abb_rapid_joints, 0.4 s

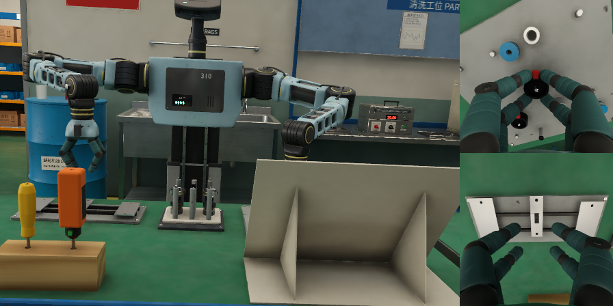R joints 109 76 -114 124 90 -82 -43, 389 -293 126, 0 0 -100, 0 100 0, 39, tips 18 -28 131, 19 27 131, -19 27 131, -19 -27 131. L joints 76 60 -91 100 -100 78 -73, 471 287 38, 0 0 -100, -40 -92 0, 9, tips 19 12 131, 19 -13 130, -19 -13 131, -19 13 130. Torso joints 740. Base. Camera 1563 62 415, -98 4 -19, 4 100 5
T_ROB_R: MoveAbsJ [108.7,75.9,-114.2,124.2,90.4,-82.4,-42.5], vmax, fine, tool0;
T_ROB_R: g_MoveTo 38.7;
T_ROB_R: Set_thumb [18.5,-27.6,130.7];
T_ROB_R: Set_index [18.6,27.3,130.8];
T_ROB_R: Set_middle [-18.6,27.1,130.7];
T_ROB_R: Set_ring [-18.6,-27.0,130.6];
T_ROB_L: MoveAbsJ [75.5,60.2,-91.0,99.9,-99.6,77.8,-72.9], vmax, fine, tool0;
T_ROB_L: g_MoveTo 8.8;
T_ROB_L: Set_thumb [18.9,11.9,130.8];
T_ROB_L: Set_index [18.6,-13.1,130.3];
T_ROB_L: Set_middle [-18.6,-13.1,130.9];
T_ROB_L: Set_ring [-18.6,13.3,130.4];
Set_torso [739.9];
Set_base [0.0,0.0,0.0];

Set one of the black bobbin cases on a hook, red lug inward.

T_ROB_R: g_MoveTo 39.2;
T_ROB_R: Set_thumb [18.5,-28.0,130.6];
T_ROB_R: Set_index [18.6,28.0,130.6];
T_ROB_R: Set_middle [-18.6,27.8,130.6];
T_ROB_L: MoveAbsJ [76.1,60.4,-90.6,100.3,-99.1,78.7,-72.8], vmax, fine, tool0;
T_ROB_L: g_MoveTo 0.0;
T_ROB_L: Set_thumb [19.0,4.7,127.7];
T_ROB_L: Set_index [18.6,-4.1,126.3];
T_ROB_L: Set_middle [-18.6,-1.1,125.9];
T_ROB_L: Set_ring [-18.6,3.3,126.4];
Set_base [-0.1,-0.1,0.0];
